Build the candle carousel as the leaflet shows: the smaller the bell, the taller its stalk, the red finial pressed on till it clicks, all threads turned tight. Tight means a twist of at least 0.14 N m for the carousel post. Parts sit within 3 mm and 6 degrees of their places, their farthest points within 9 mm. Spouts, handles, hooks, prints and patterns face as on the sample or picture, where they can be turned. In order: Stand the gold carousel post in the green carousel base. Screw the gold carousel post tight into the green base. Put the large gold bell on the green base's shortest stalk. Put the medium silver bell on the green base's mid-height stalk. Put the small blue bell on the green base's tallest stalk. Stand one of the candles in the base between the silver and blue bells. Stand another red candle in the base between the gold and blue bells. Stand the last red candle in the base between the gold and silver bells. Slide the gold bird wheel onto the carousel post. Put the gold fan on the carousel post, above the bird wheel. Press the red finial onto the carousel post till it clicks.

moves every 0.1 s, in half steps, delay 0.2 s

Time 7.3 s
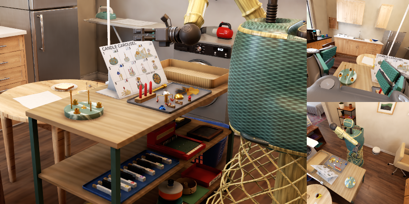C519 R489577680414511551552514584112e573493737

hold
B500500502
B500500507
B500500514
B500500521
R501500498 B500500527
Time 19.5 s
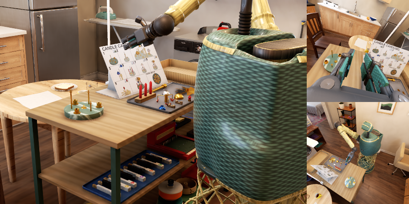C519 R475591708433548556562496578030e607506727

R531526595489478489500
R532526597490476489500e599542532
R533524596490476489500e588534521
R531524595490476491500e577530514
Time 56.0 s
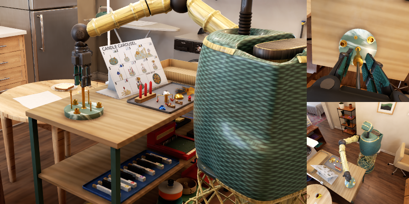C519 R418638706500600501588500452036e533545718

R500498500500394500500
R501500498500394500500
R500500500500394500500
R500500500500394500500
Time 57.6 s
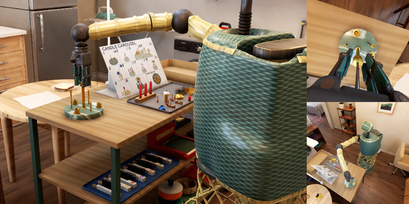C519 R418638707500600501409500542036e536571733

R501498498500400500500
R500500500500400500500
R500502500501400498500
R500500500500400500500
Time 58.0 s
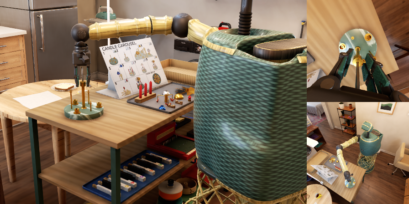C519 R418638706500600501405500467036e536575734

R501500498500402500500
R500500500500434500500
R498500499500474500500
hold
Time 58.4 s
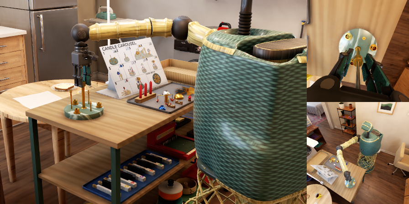C519 R418638707500600501450501413036e536577734

R501498498
hold
hold
R500500500500500500464
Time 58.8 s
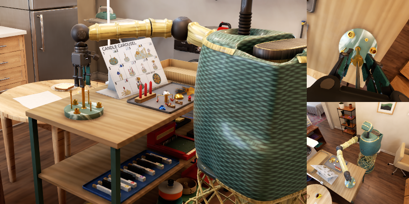C519 R418638706500600501455501411036e536577734

hold
hold
hold
hold
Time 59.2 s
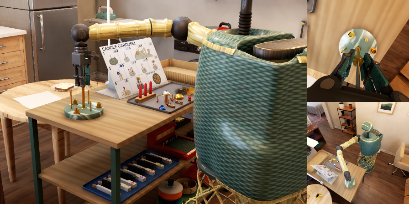C519 R418638707500600501455501411023e536577734

hold
R500500500500518500500
R500500500500542500500
R500500500500568500500e500474494
R500500500500588500500
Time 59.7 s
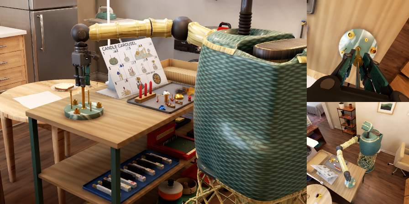C519 R418638707500600501446501416023e536577734

R500500500500600500500
R500498500500604500500
R500498500502606501500
R500498500502604499500
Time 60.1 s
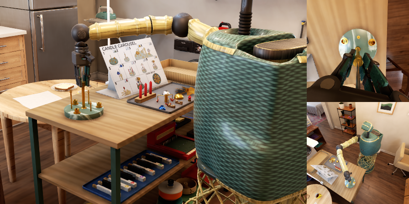C519 R418638707500600500405500468023e536571733

R500498500500604500500
R500498500500606500500
R500498500500606500500
R499498498500604500500
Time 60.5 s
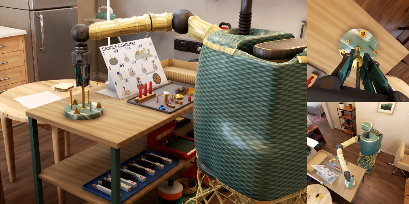C519 R418638707500600500411500545023e536567731

R499498498500604500500
R500498500500606500500
R500498500502606501500
R501498498502604501500
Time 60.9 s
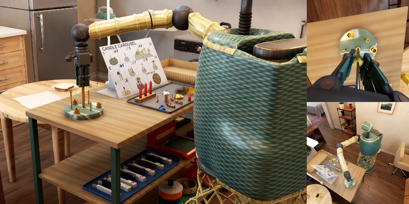C519 R419639707500600500470500595023e536562729

R498498499500604500500
R498498499500604500500
R501498498502604501500
R500498500502604501500
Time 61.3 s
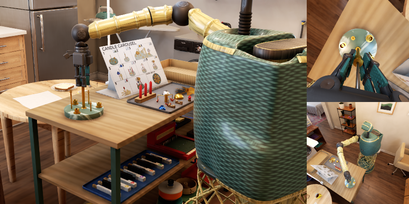C519 R419639706500600500547500588023e535557726

R500498500501604498500
R498498499501598498500
R498498499502590499500
R501498498502578501500e496468476
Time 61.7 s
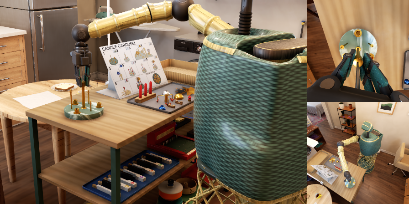C519 R418639706500600500595500530023e534551722

R501498498499566502500
R500498500500552500500
R500498500500542500500
R500498500500532500500
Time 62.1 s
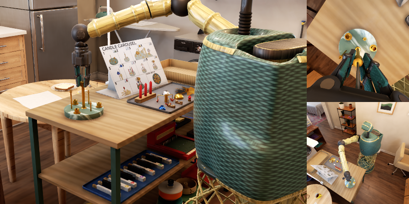C519 R419639706500600500597500476024e533545718

R501498498500524500500
R500498500500514500500
R500498500500506500500
hold
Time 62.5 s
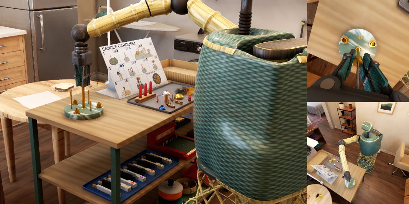C519 R419639706500600500590500456023e533544717

hold
R501498498500502500513
hold
hold
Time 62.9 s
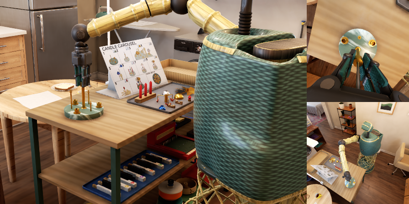C519 R419639706500600500589500455023e533544717

R500500500
hold
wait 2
R500496500500500500526
R500492500
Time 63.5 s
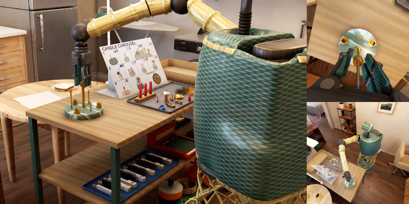C519 R419639706500600500589500455036e533544717

R500482500
R501468498502498501500
R501450498504496501500
R500434500504492501500
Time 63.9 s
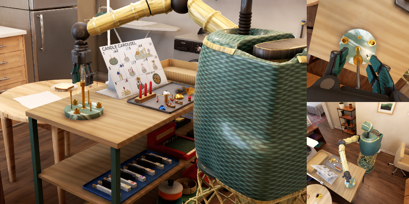C519 R418635706500600501589500455062e534542716

R503422503508488502500
R513418507510484501500
R529426514512482501500
R546440522514480502500
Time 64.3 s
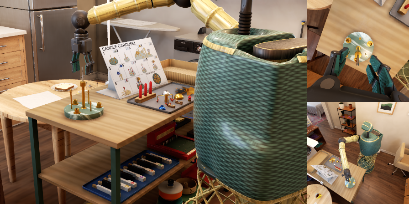C519 R420619707499600506593504463062e538533714

R568458532514480502500
R582474540514480502500
R590490544514478502500
R592502545514478502500
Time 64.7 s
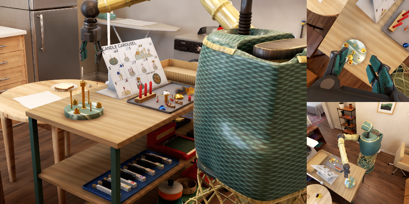C519 R433609714495598517597509479062e552522717

R592514545514480502500
R590522544514480502500
R588530544514480502500
R588534544514480502500
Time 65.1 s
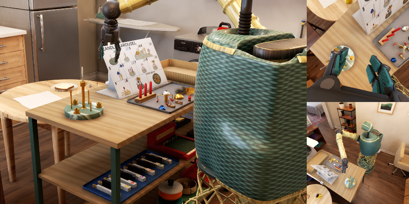C519 R453611724489596526599512496062e572515724

R590534542515480500500
R588532542515478500500
R590534542514478502500
R590534544514480502500
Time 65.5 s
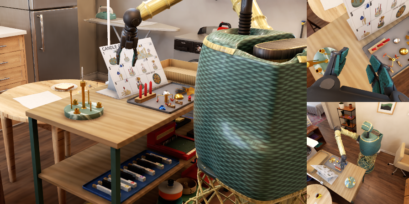C519 R473619733483592535598513514062e590512730

R588536544514480502500
R588536544516480502500
R586540541514480502500
R583546538514480502500
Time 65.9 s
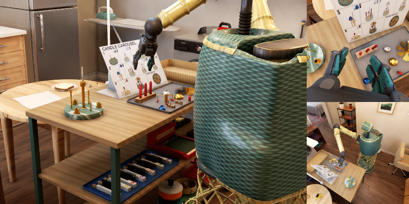C519 R492627743475587542594512531062e609513734

R579552537514480502500
R577558537514480502500
R575562536516478502500
R573564536516478502500
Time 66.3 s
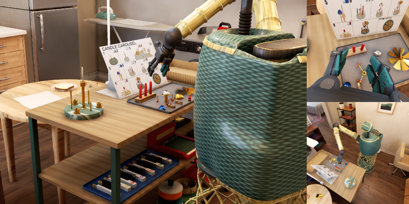C519 R510638751466582546588510546062e626519740

R573562536514480502500
R572556533514480502500
R568548530514480502500
R563536529514482502500
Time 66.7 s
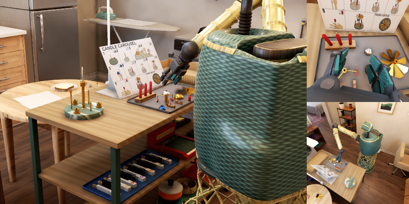C519 R526651759457576548579505561062e645533747

R550522523512484501500
R537512518510488501500
R522506510506494502500
R511504505502496501500
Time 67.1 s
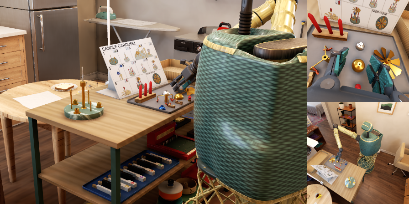C519 R538657765450571549571500571062e662543747

hold
R500498500
R498498499
hold
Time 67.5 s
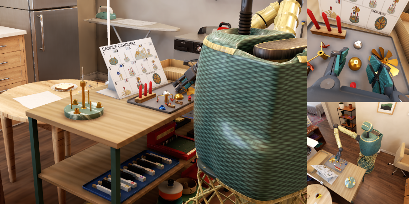C519 R539657766449571549569500572062e665545747

hold
R498504501
R497510503
R495520505
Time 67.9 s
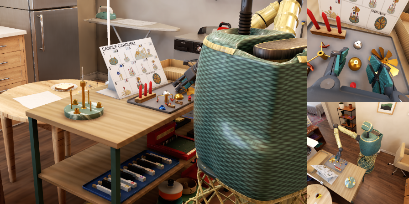C519 R539658766449571549569500572062e665545747

R492528508502500501500
R489532510
R490532508
R492526506
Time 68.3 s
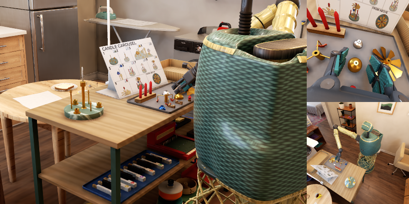C519 R538663768449570550570499572062e662549750

R492520506
R495514505
R498510501
hold
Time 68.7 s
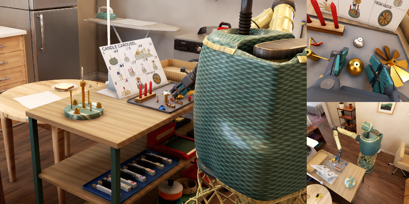C519 R536668769449570550570499572062e659553753

hold
hold
hold
R500500500500500500460
R500500500500500500460
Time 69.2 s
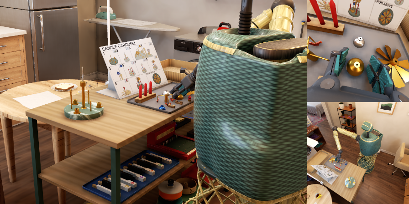C519 R536669769449570550569499572062e659553753

R498498499500500500460
R498498499500500500490
R500498500500500500490
R501500498500500500490
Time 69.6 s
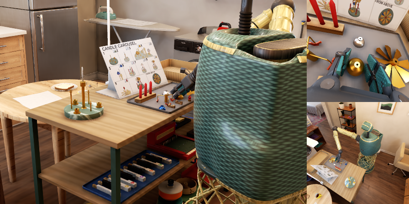C519 R536669769449570550569500572048e659553753

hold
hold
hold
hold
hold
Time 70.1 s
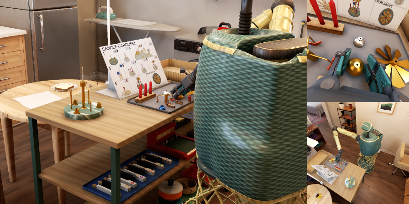C519 R536669769449570550569499572048e659554753

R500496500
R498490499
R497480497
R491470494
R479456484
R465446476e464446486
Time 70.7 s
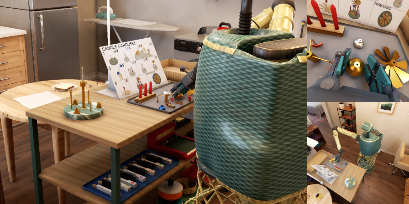C519 R535665769449570550569500572049e659551752

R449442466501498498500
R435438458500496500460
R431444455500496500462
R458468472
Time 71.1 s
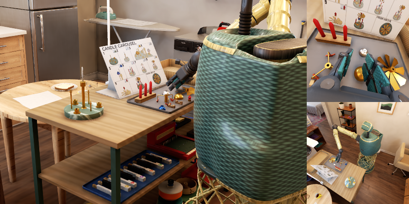C519 R525653762448570549568500573038e649538749

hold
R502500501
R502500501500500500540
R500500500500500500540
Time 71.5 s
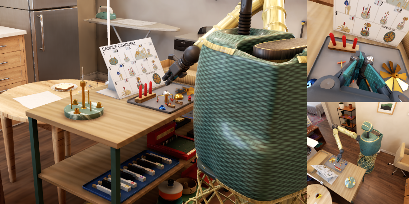C519 R520649758448571548568499573000e643534748

R504502501500500500540
R521510506500498500538
R540516513500496500500
R555522519500494500500
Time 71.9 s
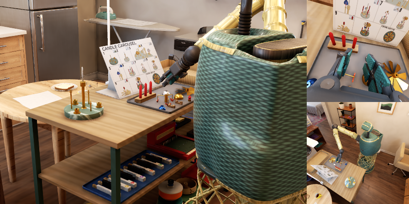C519 R521650759448571548567499574055e646535748

R566528524500494500500
R562528523500496500500
R551524520500496500500
R532514513
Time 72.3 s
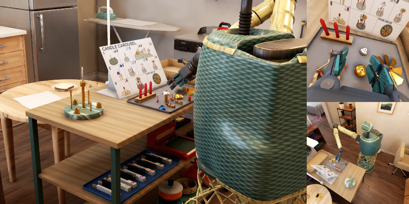C519 R535655764446571546564499577062e662543747

R517506507500498500500
hold
hold
hold
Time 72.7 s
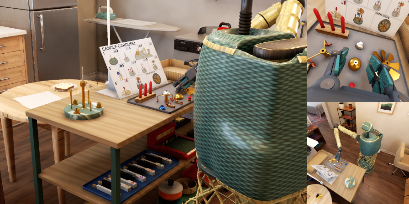C519 R540657766445570545563500578062e669546746

hold
R501500498
R501500498
R499500498
hold
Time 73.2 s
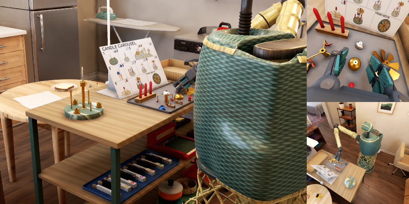C519 R540657765445570545563499578062e668546746

hold
hold
R498504501
R495510503
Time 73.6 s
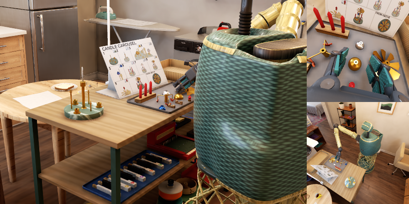C519 R539657765445570545563499578062e668546746

R493520504
R492526506
R490530508
R490530508502500501500
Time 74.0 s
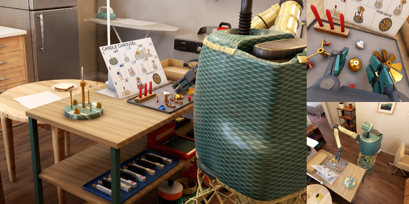C519 R538662766445571545563499578062e666549748

R490528506
R493522504
R495514503
R498508501
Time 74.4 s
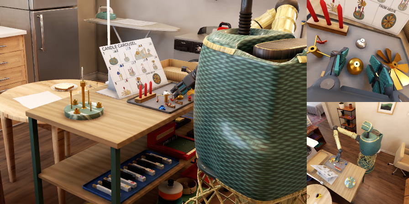C519 R536668768445570546563499577062e663554752

R498504499e491498502
hold
hold
hold
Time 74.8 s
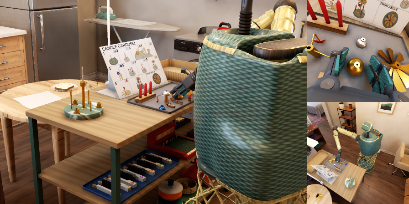C519 R536669768445570546563499578062e662554752

R500498500500500500460
R500500500500500500460
R500500500500500500460
R500500500500500500460
R500500500500500500490
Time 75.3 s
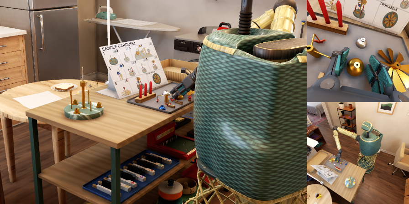C519 R536669768445570546563499578049e662554752

R500500500500500500490
R500500500500500500490
hold
hold
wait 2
